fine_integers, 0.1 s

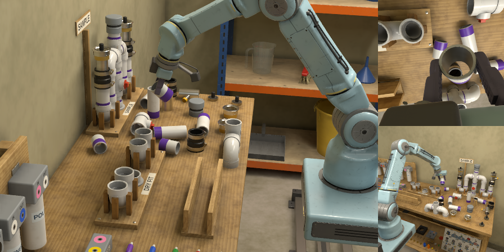R 625 -102 215, 29 -14 -95, 16 -97 19, 40. Base. Camera 320 1596 903, 11 -90 -42, -99 -14 3
62536,-10155,21520,29351,2713,4169,4017,0,0,0

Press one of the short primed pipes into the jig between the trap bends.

63194,-5393,21539,29095,2124,6579,2605,0,0,0
